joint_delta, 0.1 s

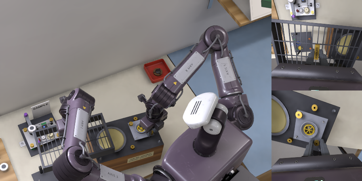R joints 121 26 -108 131 -69 18 17, 325 -63 177, 0 0 -100, -5 -100 0, 21. L joints 138 35 -134 105 -69 33 -54, 485 216 245, 0 0 -100, -41 -91 0, 14. Torso joints 818. Base. Camera -234 713 1802, 38 -44 -82, -69 -72 7

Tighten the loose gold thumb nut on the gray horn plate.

R510496488502512502443500 L501500500500500500500486 T501 B500500500
